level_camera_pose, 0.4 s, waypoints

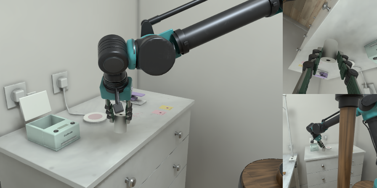R -65 326 746, 1 86 50, -100 -3 8, 39. Camera 439, 0 32 95, 100 -1 0
R484581437501586550400497508039

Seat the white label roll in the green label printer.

R462574442495599511404492526031
